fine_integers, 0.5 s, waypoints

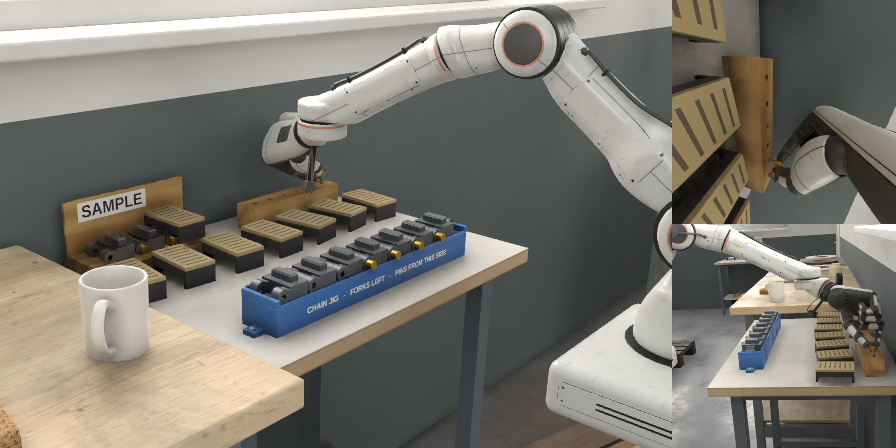R 886 -76 80, 21 -79 -58, 97 26 0, 0, tips 22 50 176, 23 80 178, 9 62 94, -14 58 84, -30 58 76. Base. Camera -282 1168 538, 62 -71 -32, -75 -66 2
88557,-7648,8010,13920,18102,-7192,0,2160,5046,17599,2271,8043,17780,920,6160,9450,-1383,5777,8373,-3027,5776,7565,0,0,0

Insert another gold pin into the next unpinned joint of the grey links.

85892,-5858,14782,15252,17574,-6454,0,2232,5875,17374,2392,7191,17503,924,6262,9023,-1479,6004,8044,-3021,5865,7314,1,-5,-1
